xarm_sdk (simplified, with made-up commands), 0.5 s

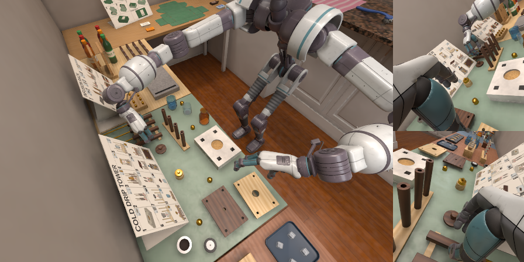R 917 -35 74, -21 3 -98, 12 99 0, 33, tips 22 31 153, 30 82 154, 6 85 154. L 681 453 180, 24 -25 -94, -62 70 -34, 119, tips 22 14 152, 30 -130 154, 6 -130 154. Base. Camera 1012 571 861, -31 -48 -82, -81 59 -4
right.set_servo_cartesian([916.8, -35.3, 74.1, 179.8, -12.1, 173.1])
right.set_gripper_position(233)
right.move_thumb(22.1, 30.6, 152.9)
right.move_index(29.6, 82.4, 154.3)
right.move_middle(6.0, 84.9, 154.2)
left.set_servo_cartesian([681.1, 453.1, 179.7, -159.8, 0.5, -138.1])
left.set_gripper_position(850)
left.move_thumb(21.5, 13.6, 151.9)
left.move_index(29.9, -129.6, 153.6)
left.move_middle(5.8, -130.2, 154.5)
base.move(0.0, 0.0, 0.0)

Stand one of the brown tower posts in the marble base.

right.set_servo_cartesian([918.3, -37.8, 38.5, 179.8, -12.0, 172.9])
right.set_gripper_position(245)
right.move_thumb(21.8, 30.5, 153.3)
right.move_index(29.6, 84.6, 154.7)
right.move_middle(6.0, 86.0, 154.4)
left.set_servo_cartesian([681.0, 453.3, 179.4, -160.0, 0.4, -138.0])
left.move_middle(5.8, -130.1, 154.5)
base.move(0.0, 0.1, 0.0)
